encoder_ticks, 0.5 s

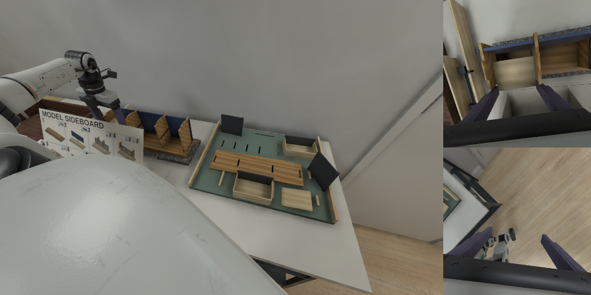R joints 121 80 -90 117 -71 114 -114, 329 -380 1121, 0 0 -100, -42 -91 0, 128. L joints 104 103 -102 64 -99 89 -10, 216 770 940, -5 9 -100, 46 -88 -10, 97. Torso joints 391. Base. Head 43 45. Camera 129 56 1363, 52 48 -71, 68 -73 0
3420,2963,1020,3380,1244,3343,748,128,3229,3215,883,2780,925,3058,1935,97,391,0,0,2048,2537,2559

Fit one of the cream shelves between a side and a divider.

3420,2962,1021,3380,1244,3343,749,128,3248,3194,810,2695,1013,3019,1872,87,391,0,0,2048,2536,2559
